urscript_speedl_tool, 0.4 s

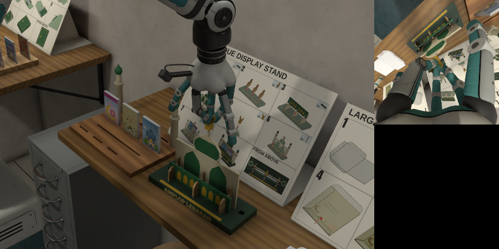R 75 580 932, 5 100 6, 69 -7 72, 2, tips 0 -8 146, 89 -29 145, 6 7 147, -6 7 147, -89 -29 145. Base. Camera 811, 2 54 84, 100 -4 0

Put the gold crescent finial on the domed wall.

speedl(in_tool([-0.001, -0.001, 0.012, 0.00, 0.00, 0.00]), a=5)
rq_move(255)
set_thumb([0.000, 0.000, 0.000])
set_index([0.000, 0.000, 0.000])
set_middle([0.000, 0.000, 0.000])
set_ring([0.000, 0.000, 0.000])
set_little([0.000, 0.000, 0.000])
set_base([0.000, 0.000, 0.000])
